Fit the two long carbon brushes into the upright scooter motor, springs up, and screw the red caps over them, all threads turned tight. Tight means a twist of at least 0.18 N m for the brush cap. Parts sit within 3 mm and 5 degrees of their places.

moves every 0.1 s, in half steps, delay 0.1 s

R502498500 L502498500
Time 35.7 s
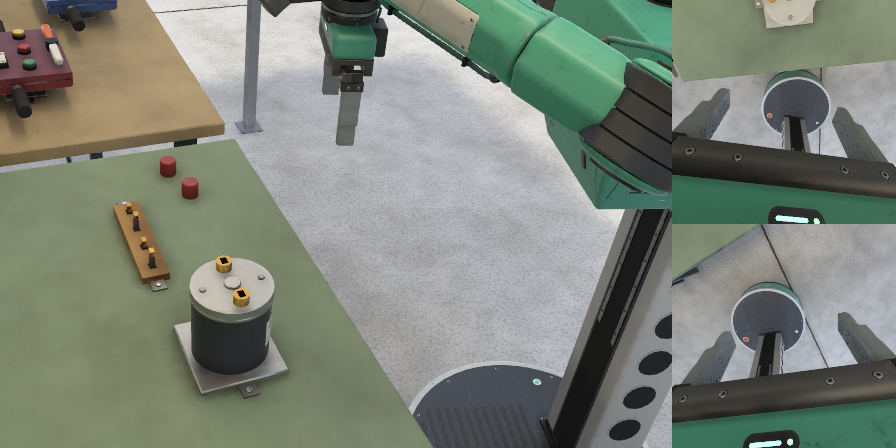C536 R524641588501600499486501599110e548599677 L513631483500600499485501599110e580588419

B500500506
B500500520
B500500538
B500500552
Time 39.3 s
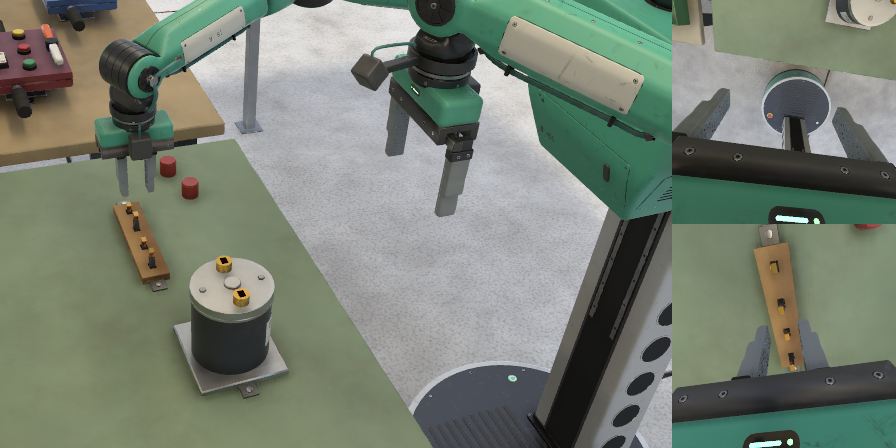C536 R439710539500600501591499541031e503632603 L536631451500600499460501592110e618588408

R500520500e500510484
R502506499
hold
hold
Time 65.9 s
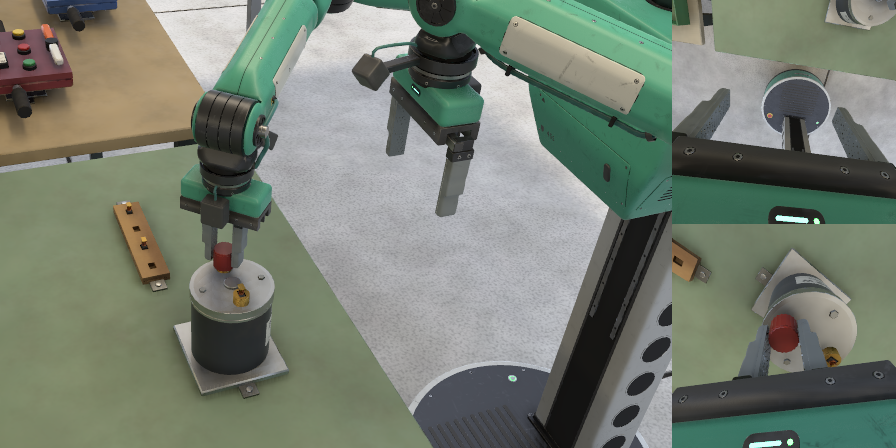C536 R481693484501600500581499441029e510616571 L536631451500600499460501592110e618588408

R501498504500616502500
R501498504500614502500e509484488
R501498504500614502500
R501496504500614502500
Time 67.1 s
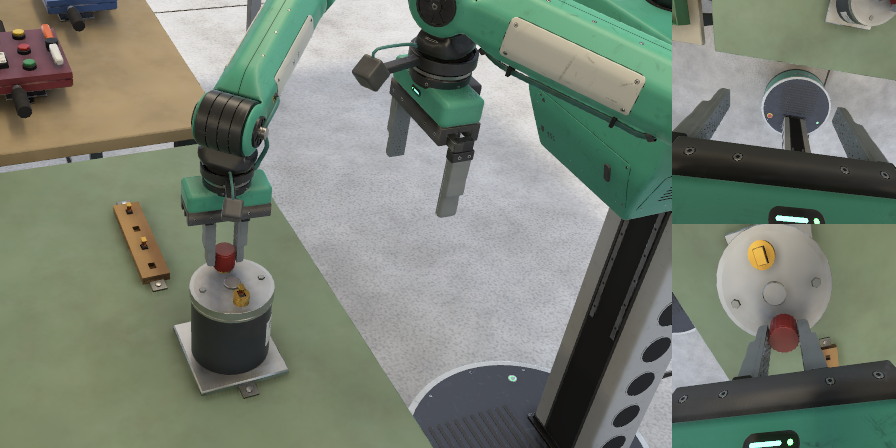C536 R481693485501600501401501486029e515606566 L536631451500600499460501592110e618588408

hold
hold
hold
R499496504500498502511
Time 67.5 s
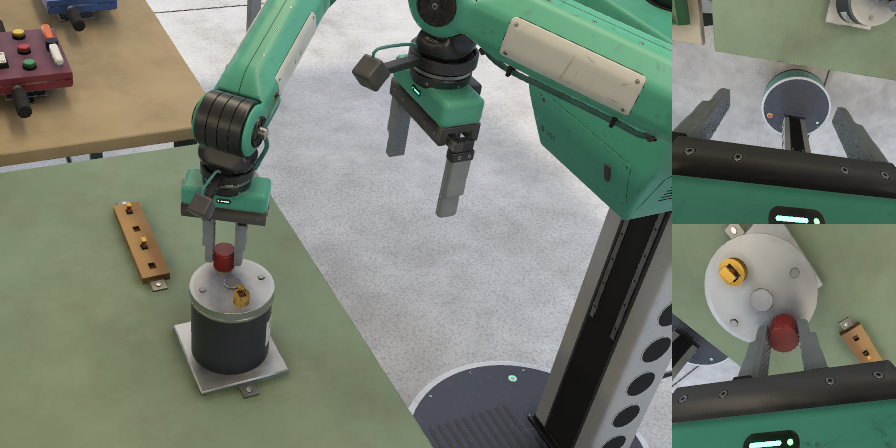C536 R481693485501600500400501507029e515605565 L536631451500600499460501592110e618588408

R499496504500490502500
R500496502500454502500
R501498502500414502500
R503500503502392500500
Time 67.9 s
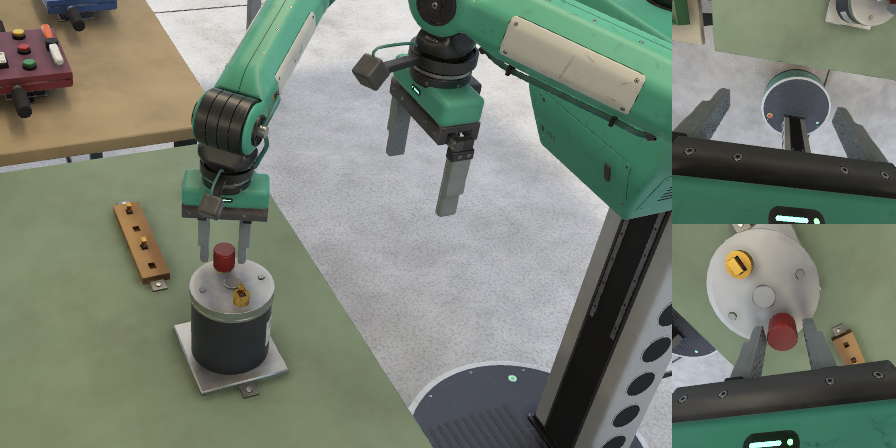C536 R481693485500600500403500475040e514606567 L536631451500600499460501592110e617588408

R503498503502388500500
R501498502502388500500
R501498502502388500500
R501498502502388499500
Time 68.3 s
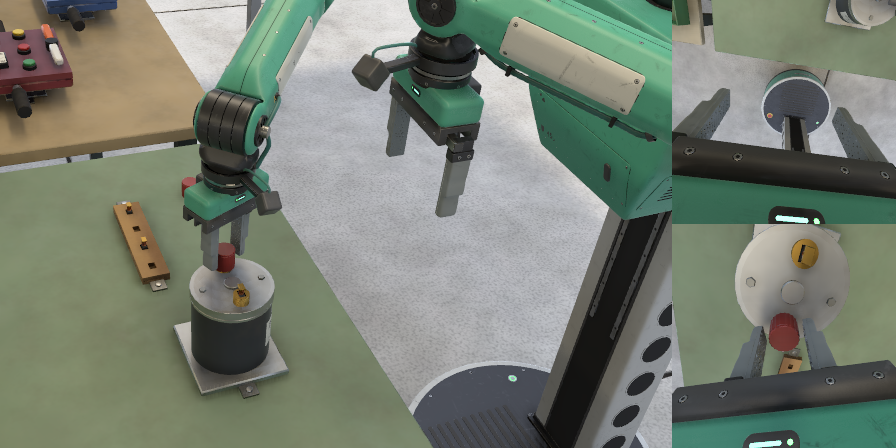C536 R481693485500600500451500413040e513610569 L536631451500600499460501592110e618588408

R501500502502386499500
R501500504502386499500
R503498503500386500500e496516501
R503498503500388500500
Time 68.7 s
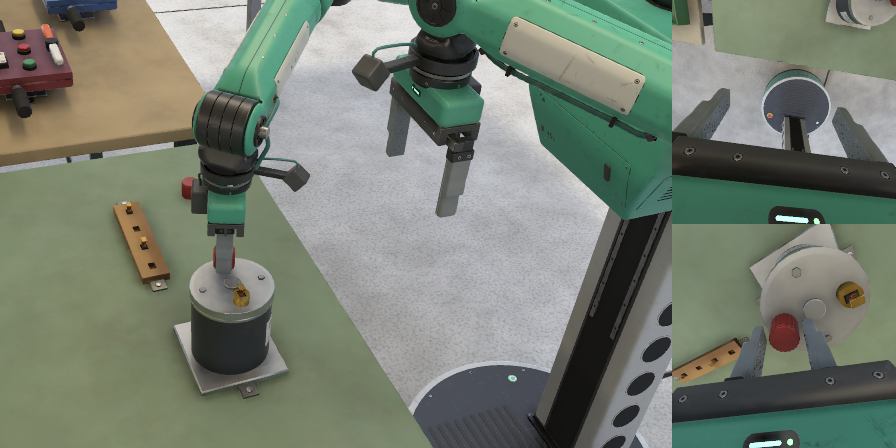C536 R481693485500600500530500404040e511614570 L536631451500600499460501592110e618588408

R503498503502388500500
R501498502502386499500
R501498502502386499500
R501500502500388500500
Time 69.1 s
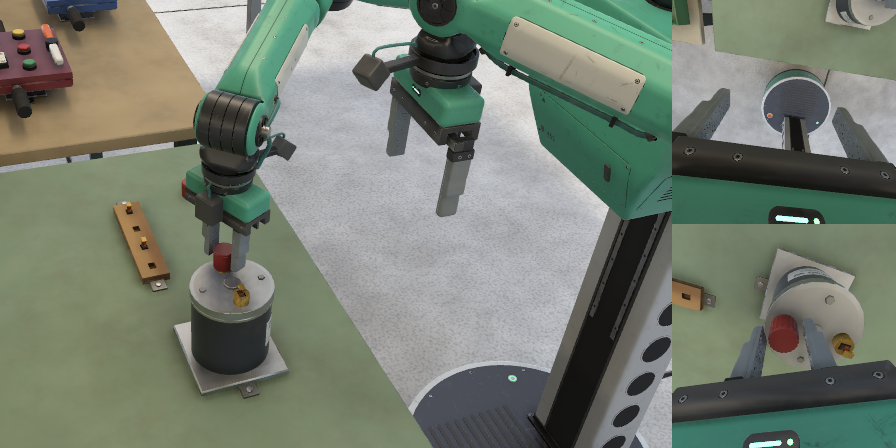C536 R481693485500600501594500465040e510617571 L536631451500600499460501592110e618588408

R501500502500388500500e498514500
R501498504502386500500
R501498502502386499500
R503498503502388499500
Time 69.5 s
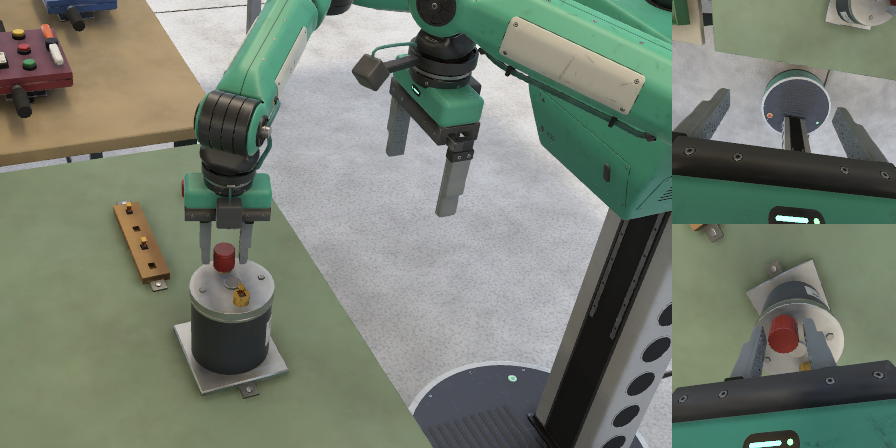C536 R481693485500600500594500535040e510619571 L536631451500600499460501592110e618588408

R501498502502388499500
R501498502500386500500
R501498502500394500500
R503498505500432500500
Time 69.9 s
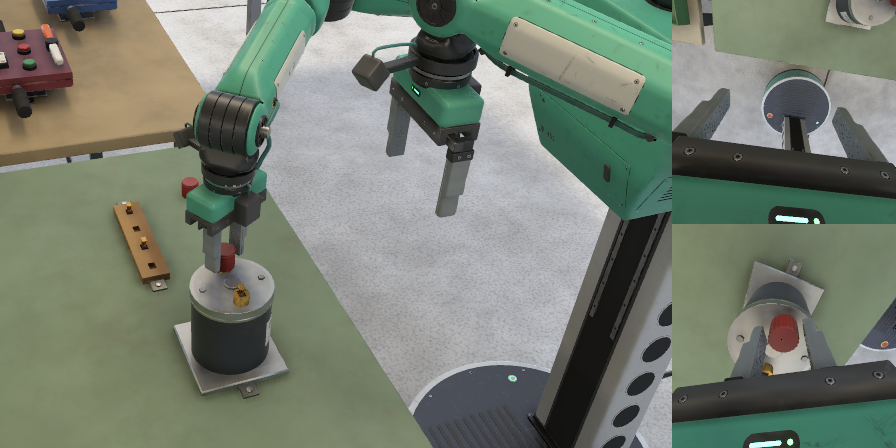C536 R481693485500600500541500591040e509622572 L536631451500600499460501592110e618588408

R503498503500474500500
R501498502500496500500
hold
R501498502500500500460
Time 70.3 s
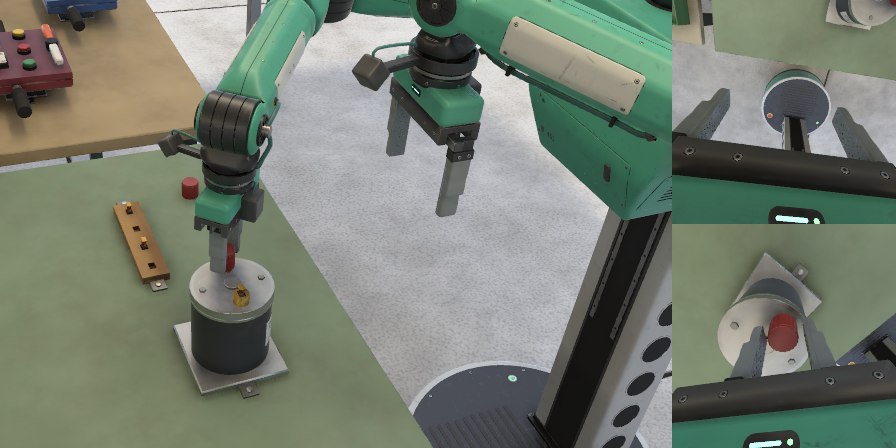C536 R481693485500600500529500596036e509622572 L536631451500600499460501592110e618588408

R501498502500502500500e503498488
R501498504500510500500
R501498504500546500500
R501498504500584500500
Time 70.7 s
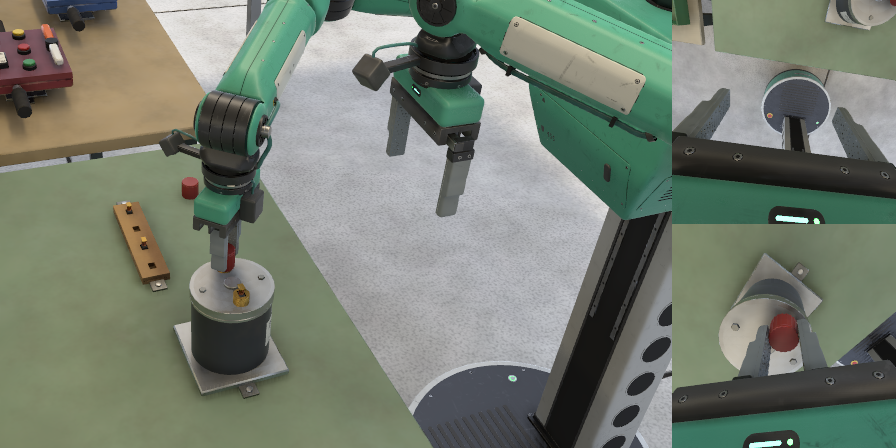C536 R481693484500600500542500591029e509621572 L536631451500600499460501592110e618588408

R501498504498608501500
R501498504498612501500
R501498504498614501500
R501498504498614501500e504490491
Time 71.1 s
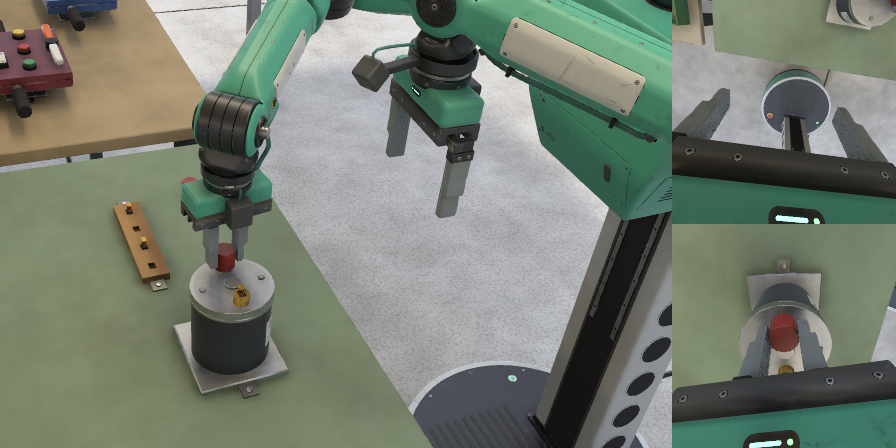C536 R481693484501600500597499525029e510619571 L536631451500600499460501592110e618588408

R501498504498614501500
R503498505497614503500
R503498505497614503500
R502498507500612502500
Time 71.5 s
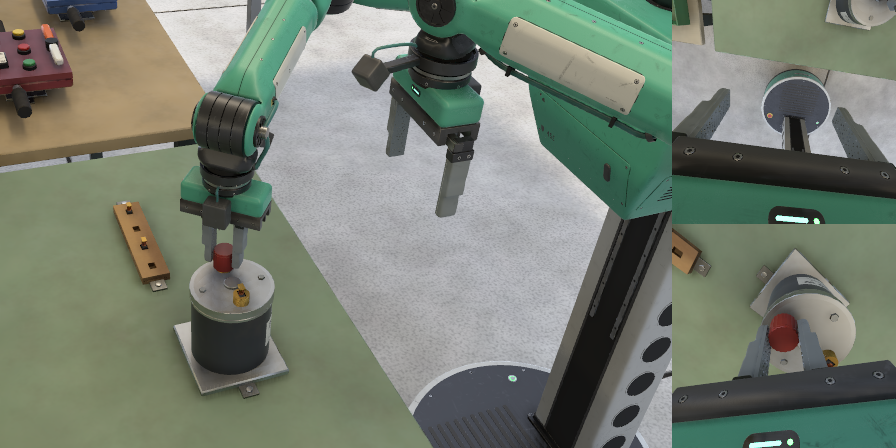C536 R481693484500600499585499447029e510617571 L536631451500600499460501592110e618588408

R502498507500612502500
R503498505500614502500e509486490
R503498505498614501500
R503498505498614500500
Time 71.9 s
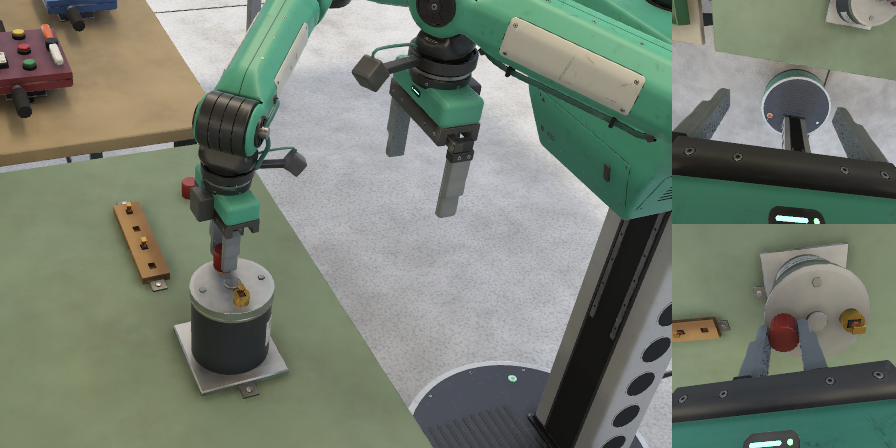C536 R481693484500600500529500404029e511613570 L536631451500600499460501592110e618588408

R503498505498614500500
R503496505498614500500
R503496505498612501500
R503496503498612501500e510484486
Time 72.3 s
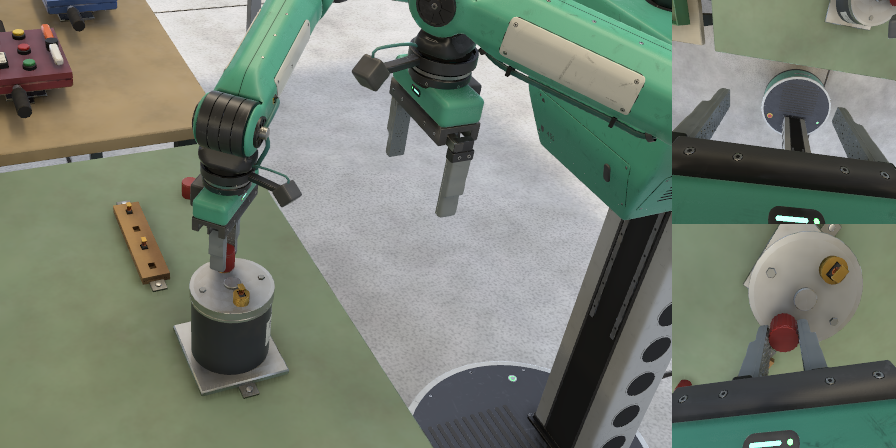C536 R481693485500600500451500413029e512611569 L536631451500600499460501592110e618588408

R501496502498614501500
R501496502498614501500
R501496502498614501500
R501496502495606503500
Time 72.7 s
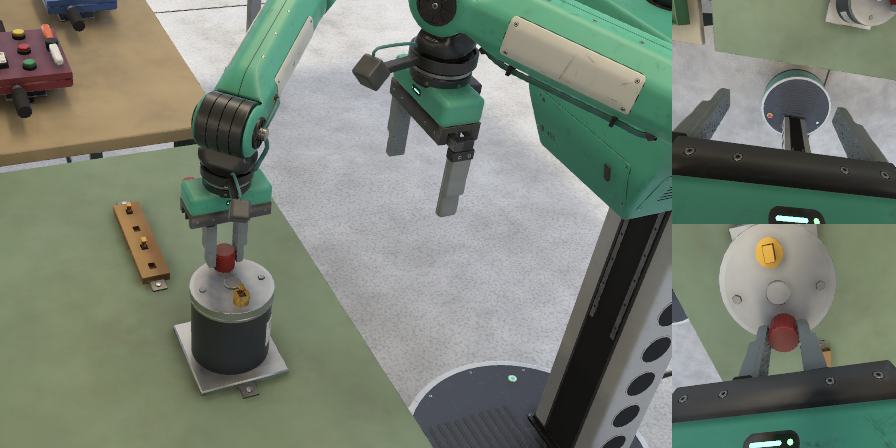C536 R481693485501600501401501486029e514607566 L536631451500600499460501592110e618588408

R500496502497568503500
hold
hold
hold
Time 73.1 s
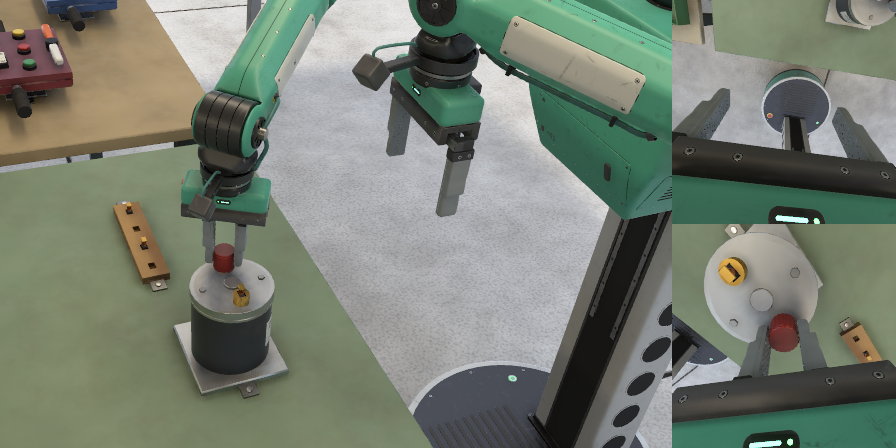C536 R481693485501600500400501506029e515606566 L536631451500600499460501592110e618588408

R500496502499500504500
R500496502499500504512
hold
R501496502500490502500
R503498505500454500500
R501500504502414500500
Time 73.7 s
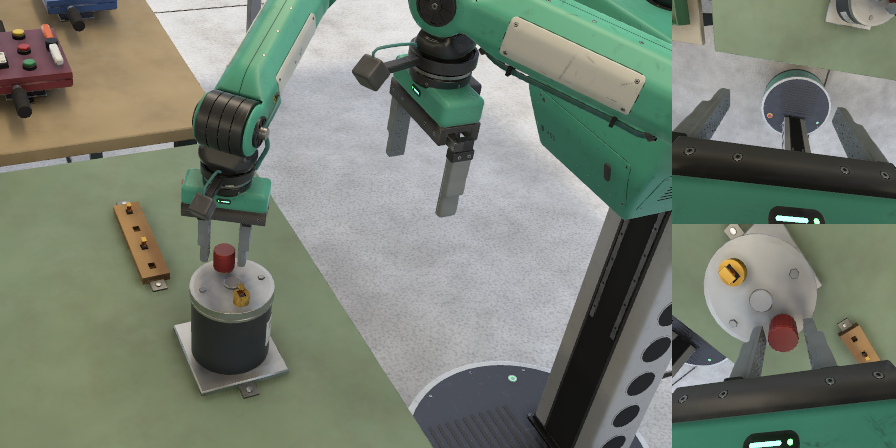C536 R481693484500600500400500500041e514606566 L536631451500600499460501592110e618588408

R501500504502392500500
R501500502502388500500
R503498503502388500500
R503498503502386500500e496518501
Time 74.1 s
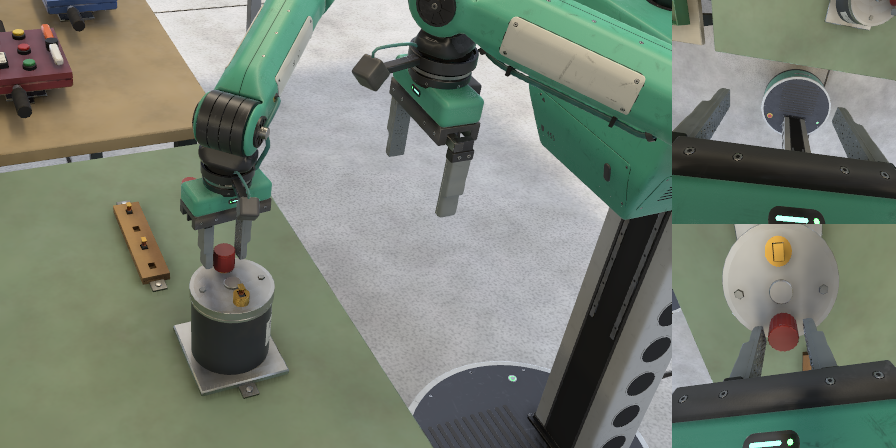C536 R481693485500600500427500431041e513610568 L536631451500600499460501592110e618588408

R501498502502386499500
R501498502502388499500
R501500504502388499500
R501500504500386500500
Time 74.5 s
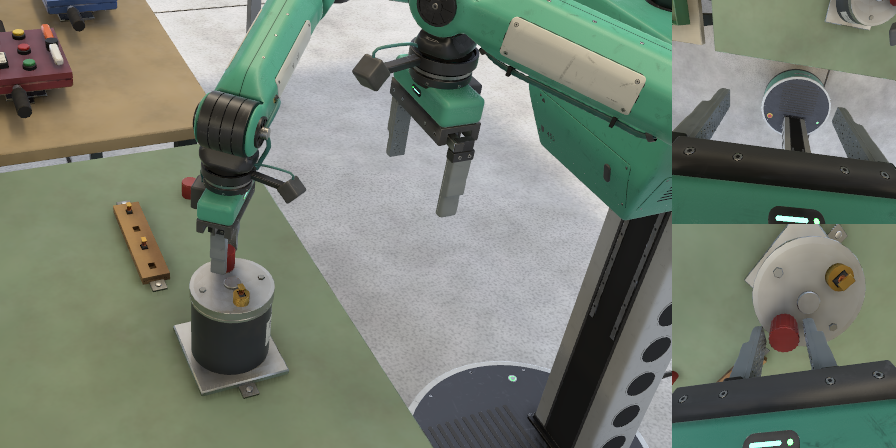C536 R481693485500600501500501400041e512613569 L536631451500600499460501592110e618588408

R501498502500386500500
R503498503502386500500
R501498502502386500500e499512496
R501498502502386499500
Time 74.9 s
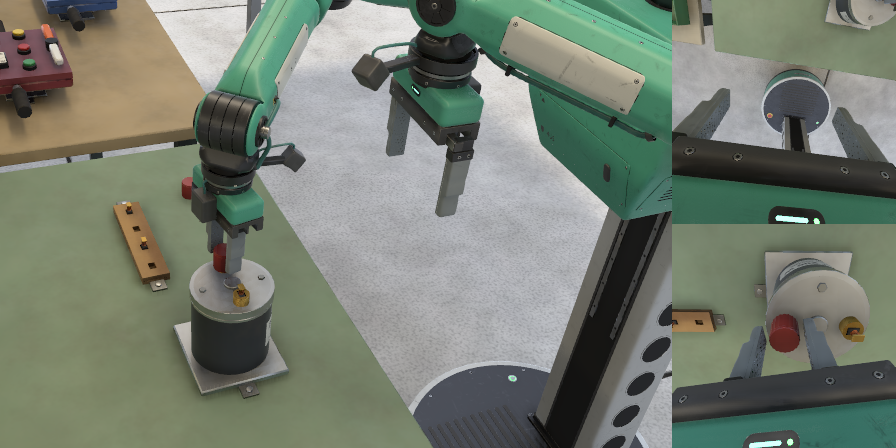C536 R481693485500600500580500440041e510616571 L536631451500600499460501592110e618588408

R501498502502388499500
R503500503502388499500
R501498502500386498500
R501498502500386500500
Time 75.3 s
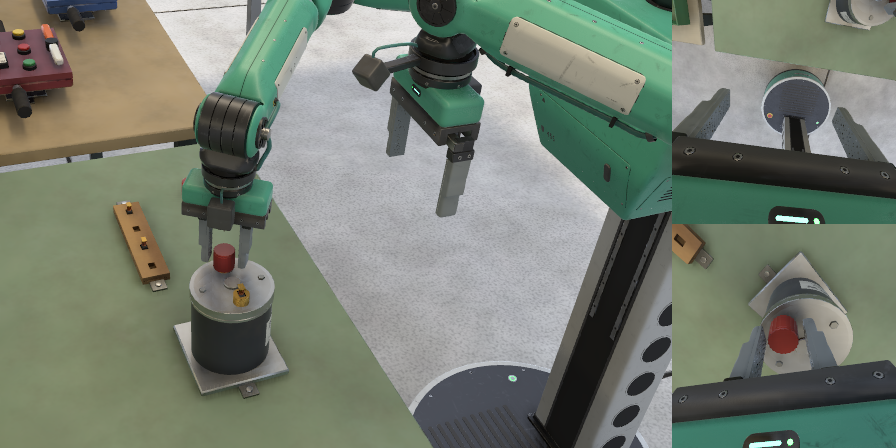C536 R481693484500600500599500517041e510619571 L536631451500600499460501592110e618588408

R503498505500386500500
R503498503502386500500
R501498502502386499500
R501498502502388499500e502508492
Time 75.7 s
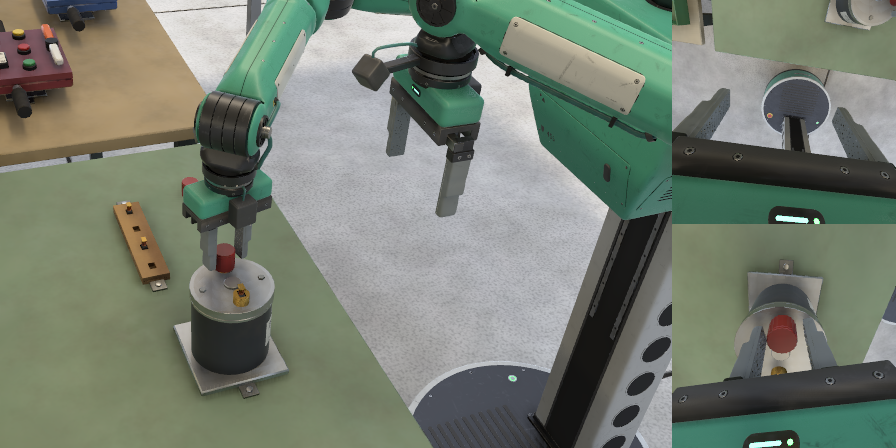C536 R481693485500600500555500583041e509621572 L536631451500600499460501592110e618588408

R501498502502388499500
R501498502500394500500
R503500503500432500500
R501498502500472500500
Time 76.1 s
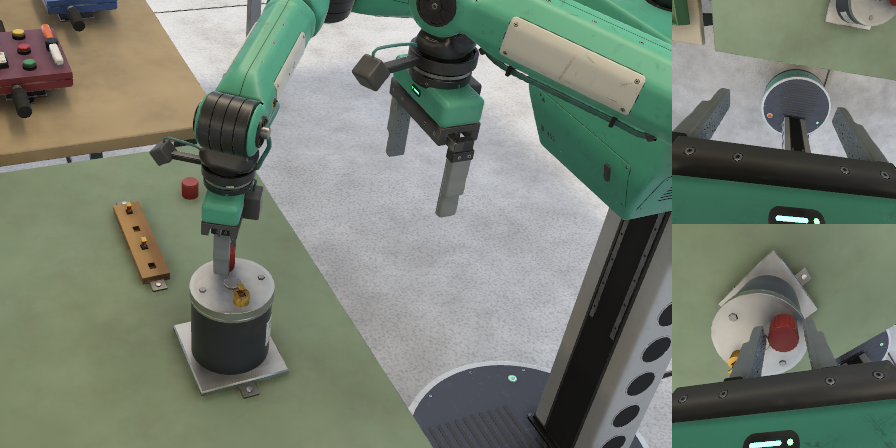C536 R481693485500600500493500600041e509622573 L536631451500600499460501592110e618588408

hold
hold
R501498502500502500460
R501498504500510500500
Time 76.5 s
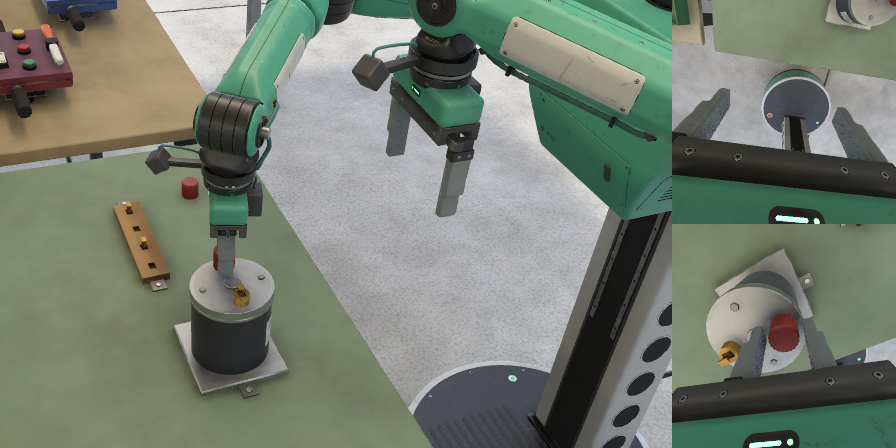C536 R481693484500600500487500599041e509623572 L536631451500600499460501592110e618588408

R501498504500546502500
R501498504498586501500
R501498502498608501500
R501498502498614500500
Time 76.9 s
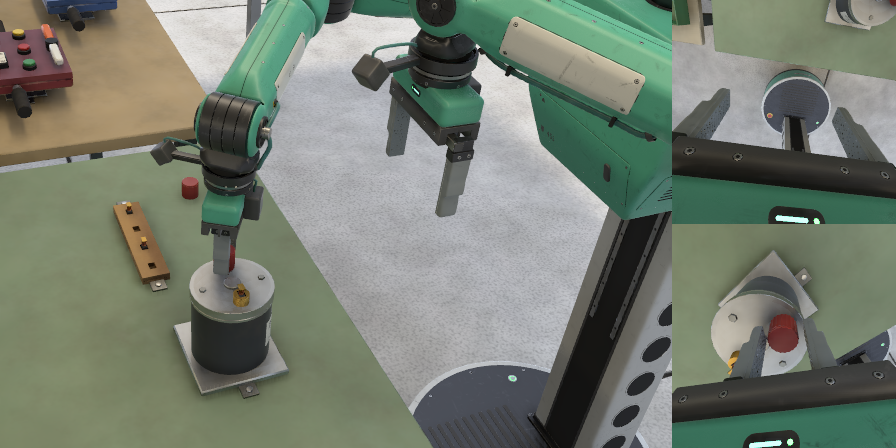C536 R481693485500600500528500596035e509622572 L536631451500600499460501592110e618588408

R503498505498614500500e504492493
R503498505498614501500
R503498505498614501500
R503498505498614501500
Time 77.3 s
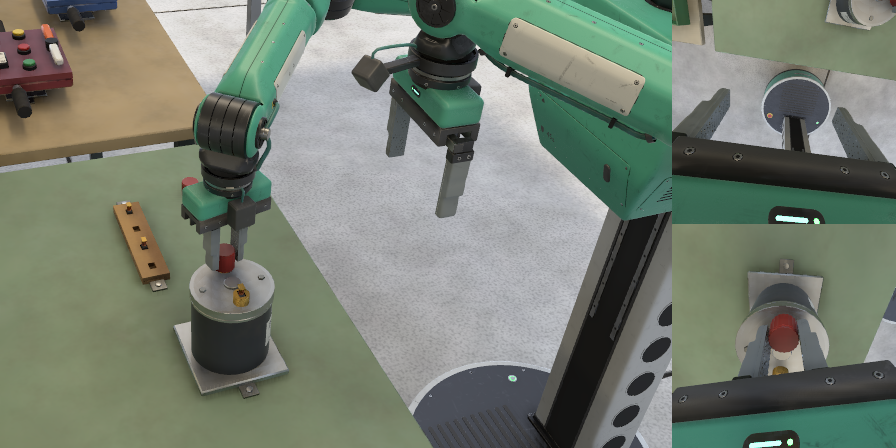C536 R481693484500600500594499535029e510619571 L536631451500600499460501592110e618588408

R503498505498612501500
R503498505497614503500
R503498505497614503500e504486491
R503496505497614503500
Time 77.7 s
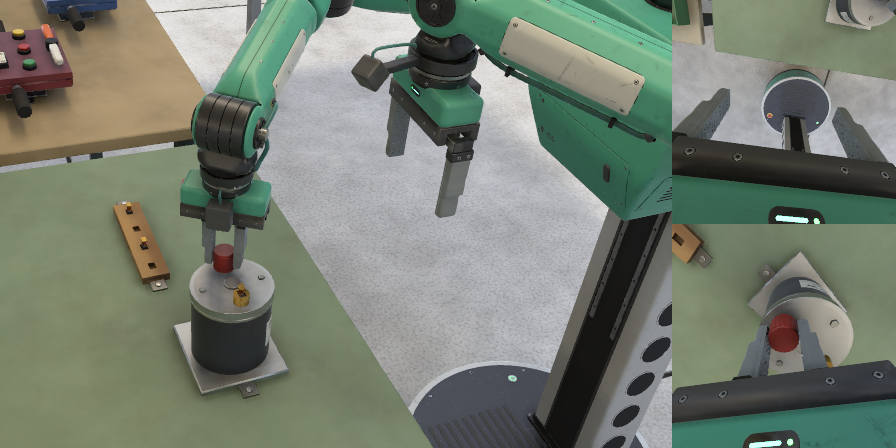C536 R481693484501600500594499465029e510617571 L536631451500600499460501592110e618588408

R503496505497614503500
R503496505500614502500
R503496505500614502500
R503496505498614501500
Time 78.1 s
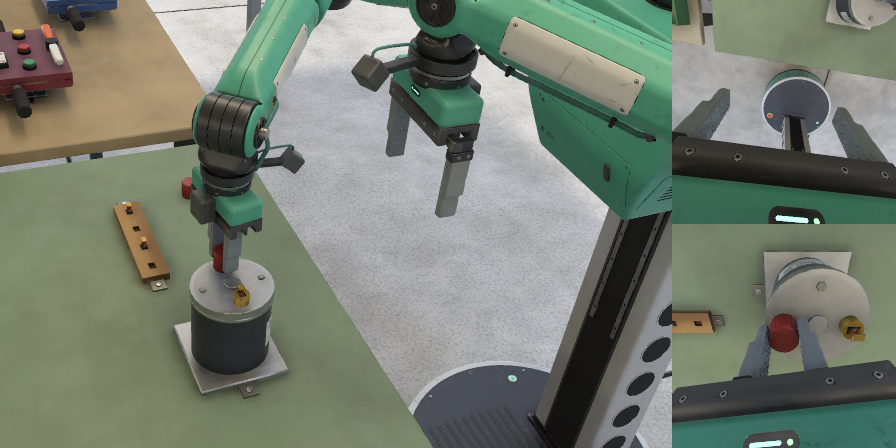C536 R481694484500600500529500404029e511614570 L536631451500600499460501592110e618588407

R503496505498612501500
R503496505498612501500e508486485
R503496505498614501500
R503496505498614501500
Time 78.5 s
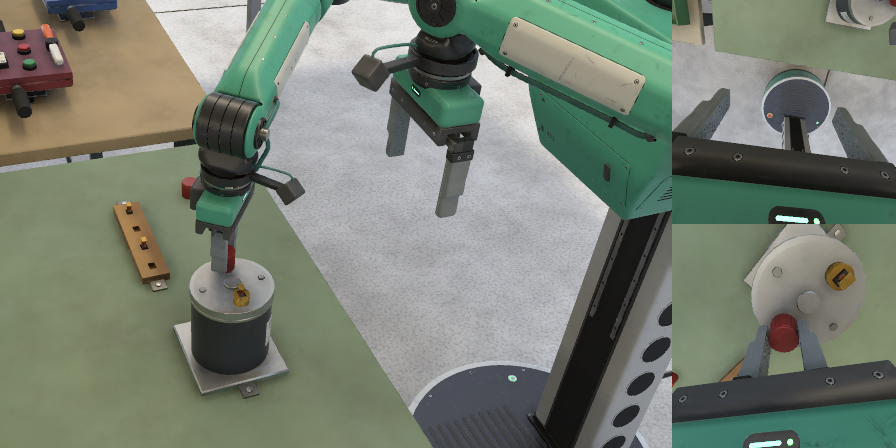C536 R481694485500600500460500408029e512611568 L536631451500600499460501592110e618588408

R503496503498614501500
R501496502496614501500
R501496502495614503500
R501496502495606503500e512480486
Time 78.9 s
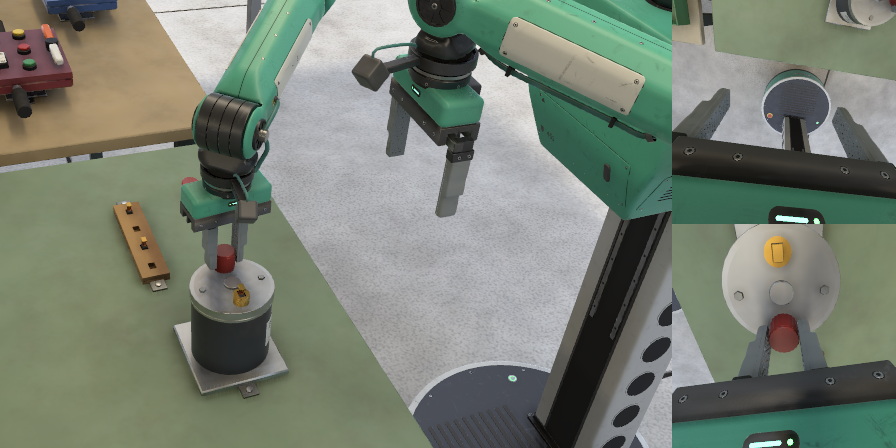C536 R481694485501600501403501477029e514608567 L536631451500600499460501592110e618588408

R501494502497568503500
hold
R500494502500506502500
hold
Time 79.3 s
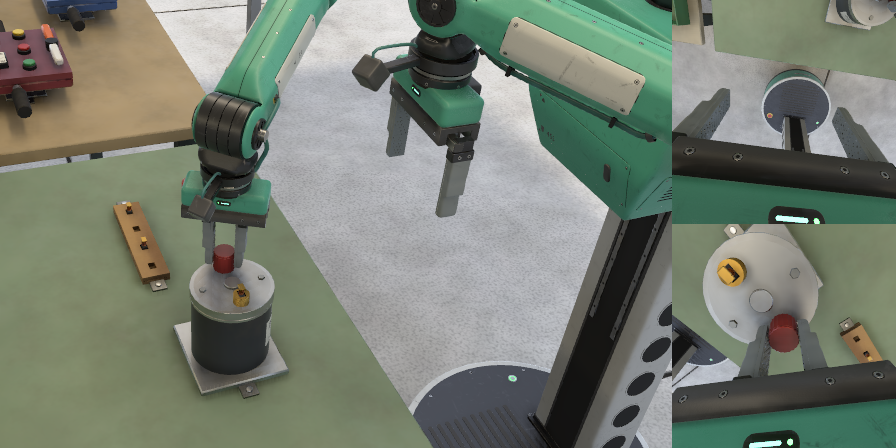C536 R481694485501600500400501507029e515606566 L536631451500600499460501592110e618588408

hold
hold
hold
R500494502500498502511
R500494502500490502500
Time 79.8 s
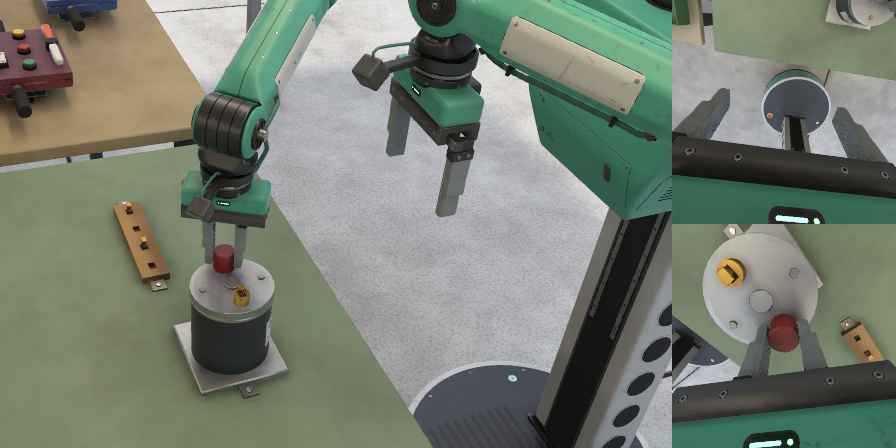C536 R481693484501600500400501507040e515606565 L536631451500600499460501592110e618588408

R501496504500454502500
R503500505502414500500
R501502504502392500500
R501500502502388500500
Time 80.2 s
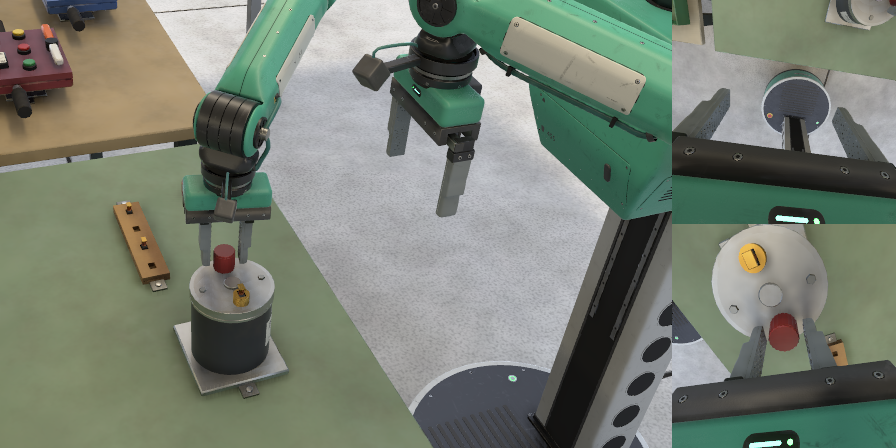C536 R481693485500600500410500457040e514608567 L536631451500600499460501592110e618588408

R503500503502388500500
R503498503502386500500
R503498503502386499500
R501498504502388499500
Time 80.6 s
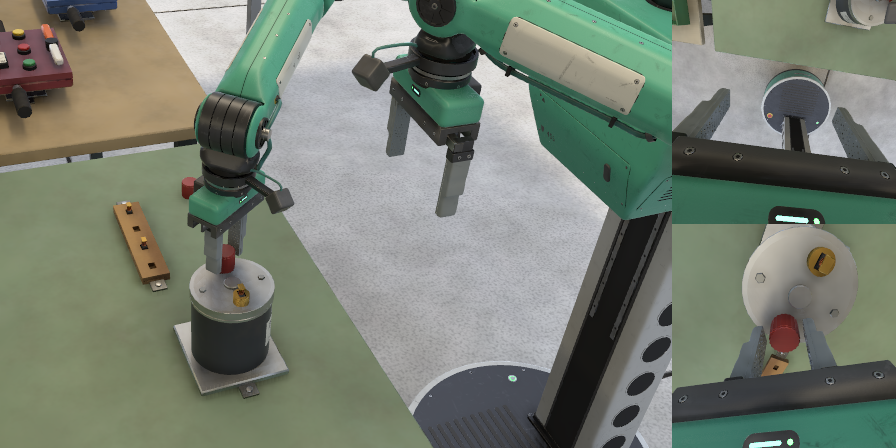C536 R481694484500600500469500405040e512612569 L536631451500600499460501592110e618588408

R501498504502388499500
R501500502500386500500
R501500502500386500500
R501498502502386500500e499514498
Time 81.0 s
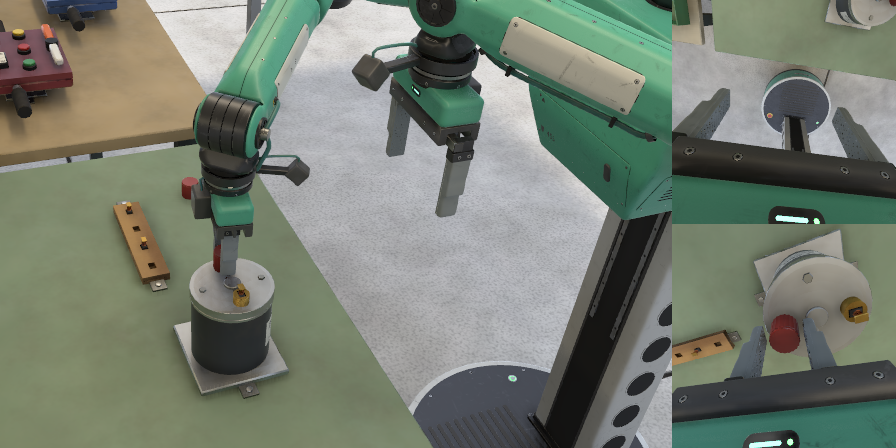C536 R481694485500600500556500417040e511616571 L536631451500600499460501592110e618588408

R501498502502388499500
R501498502502388499500
R503498503502386500500
R503498503500386500500
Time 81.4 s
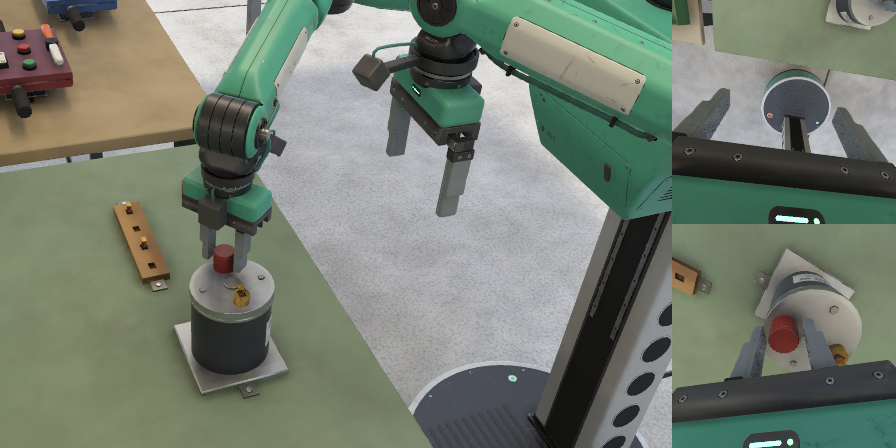C536 R481693484500600500599501485040e510618571 L536631451500600499460501592110e618588408

R501498502500388498500
R501500504502388499500
R501498502502386500500e501508496
R501498502502386500500
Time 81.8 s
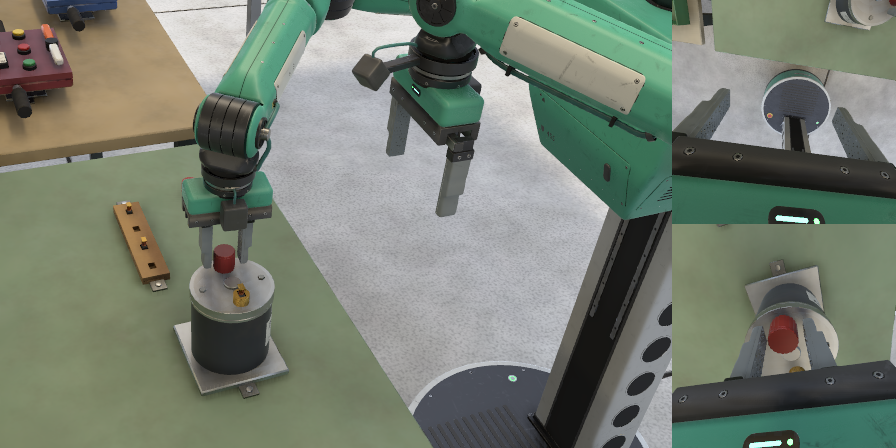C536 R481694485500600500585500553040e509620572 L536631451500600499460501592110e618588408

R501496502502386500500
R503498503502394499500
R501498502500432498500
hold
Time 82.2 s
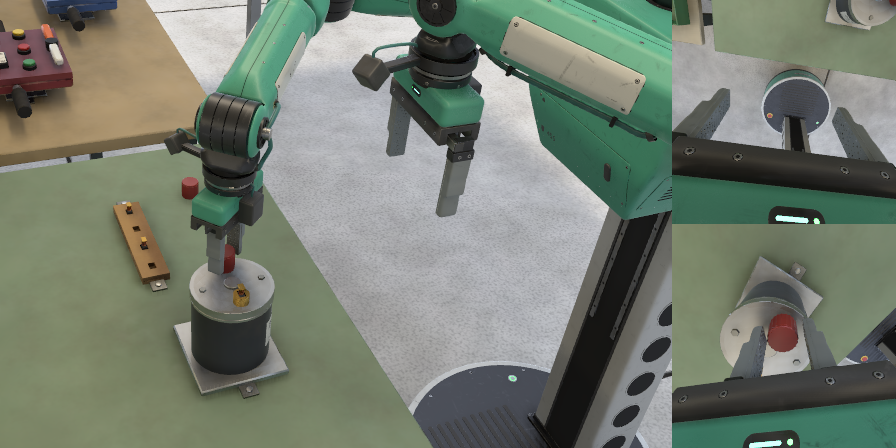C536 R481694485500600500530500595040e509622572 L536631451500600499460501592110e618588408

hold
hold
R503498503500502500460
R503498503500508500500
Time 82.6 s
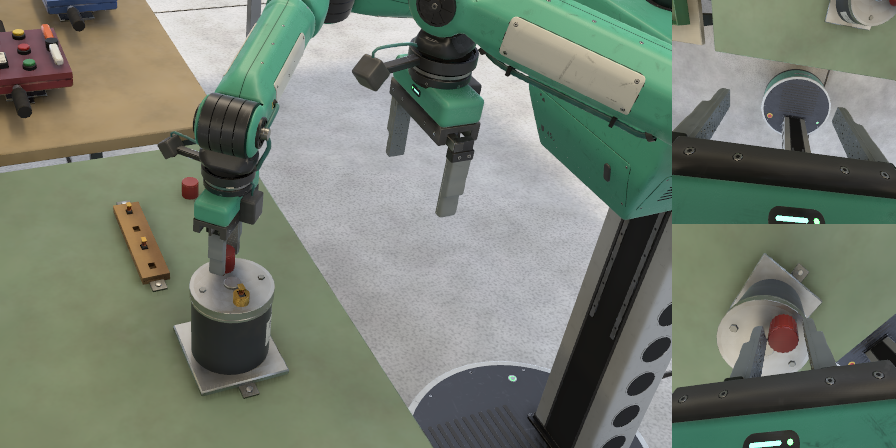C536 R481694484500600500530500595029e509622572 L536631451500600499460501592110e618588408

R503498505500542500500
R503498505498578500500
R503498505498598501500
R503498505498604501500
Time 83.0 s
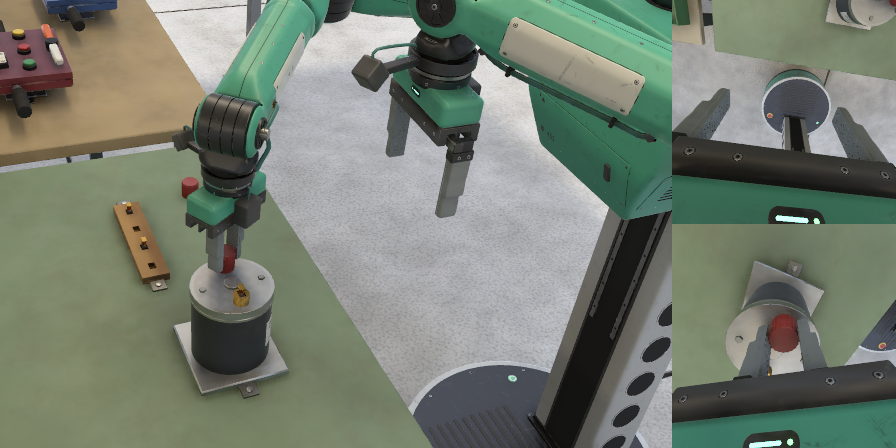C536 R481694484500600500569499572029e509621572 L536631451500600499460501592110e618588408

R503498505498606501500e504490493
R503498505498606501500
R503498505497604503500
R503498505497604503500
